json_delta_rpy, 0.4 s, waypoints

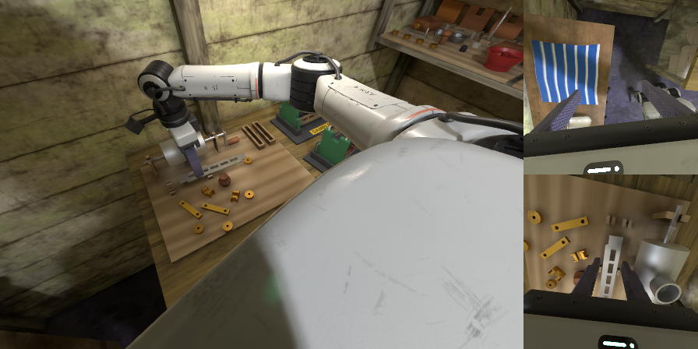R 556 -223 60, -1 -4 -100, 98 -22 0, 45. L 466 398 295, 0 0 -100, 0 -100 0, 128. Base. Head -46 50. Camera 124 -55 528, 45 -46 -77, -72 -70 0

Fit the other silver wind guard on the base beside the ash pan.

{"right": {"position": {"x": 0.0, "y": -0.5, "z": -26.7}, "rotation": {"roll": 0.1, "pitch": -0.2, "yaw": 0.0}}, "left": {"position": {"x": -0.1, "y": 0.1, "z": 0.0}}, "base": {"forward": 0.1, "left": 0.0, "turn_left": 0.0}}
